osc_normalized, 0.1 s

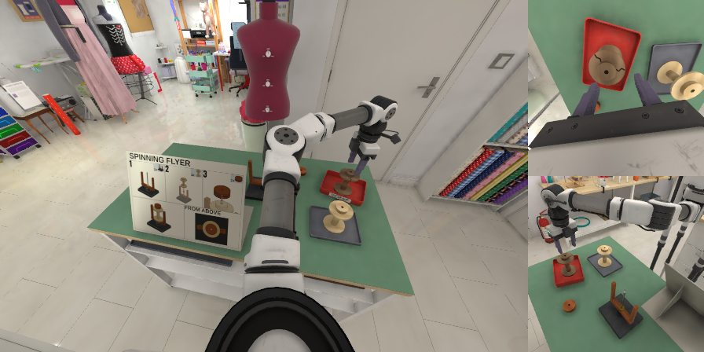R 834 -231 165, 0 0 -100, -99 -17 0, 63. Camera 251 16 612, 71 14 -69, 19 -98 0

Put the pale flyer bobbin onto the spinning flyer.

[-0.127, 0.037, 0.030, -0.002, 0.002, -0.074, -0.14]
